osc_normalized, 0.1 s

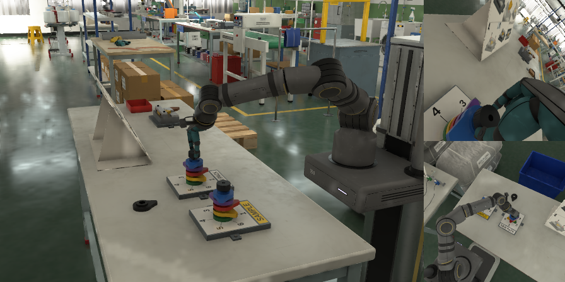R 544 -141 116, 1 1 -100, -2 -100 -1, 18, tips 14 17 104, 12 59 106, 6 37 53. Base. Camera 941 1053 585, -34 -88 -32, -93 36 0

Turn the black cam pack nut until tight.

[-0.001, 0.000, -0.003, -0.006, 0.000, -0.225, 0.92, 0.000, 0.000, 0.000, 0.000, 0.000, 0.000, 0.000, 0.000, 0.000, 0.000, 0.000, 0.000]
